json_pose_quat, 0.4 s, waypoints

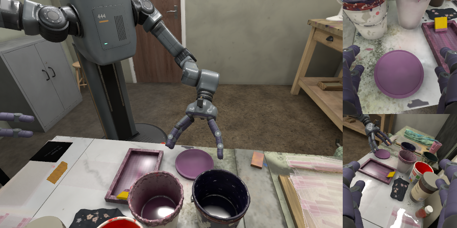R 509 -536 280, 64 69 -34, 77 -57 30, 151, tips 22 -87 176, 22 87 176, -22 87 176, -22 -87 176. L 718 -117 76, 34 -73 -59, -91 -42 0, 151, tips 22 88 176, 22 -88 176, -22 -88 176, -22 88 176. Camera 1001 -472 527, -61 56 -56, 71 70 -7
{"right": {"position": [0.509, -0.536, 0.280], "rotation": [0.144, -0.688, -0.442, -0.557], "gripper": 0.151, "thumb": [0.022, -0.087, 0.176], "index": [0.022, 0.087, 0.176], "middle": [-0.022, 0.087, 0.176], "ring": [-0.022, -0.087, 0.176]}, "left": {"position": [0.718, -0.117, 0.076], "rotation": [0.245, 0.752, -0.477, 0.383], "gripper": 0.151, "thumb": [0.022, 0.088, 0.176], "index": [0.022, -0.088, 0.176], "middle": [-0.022, -0.088, 0.176], "ring": [-0.022, 0.088, 0.176]}}

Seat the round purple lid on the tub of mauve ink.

{"right": {"position": [0.509, -0.535, 0.281]}, "left": {"position": [0.723, -0.126, 0.041]}}
